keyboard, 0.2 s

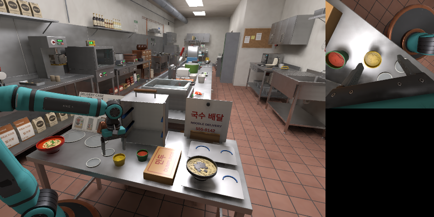R -254 530 744, -5 99 -10, -84 -9 -54, 96. Base. Camera 634, 0 36 93, 100 -1 0

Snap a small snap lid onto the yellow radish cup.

> a45 f10 w6 i2 e3 l1
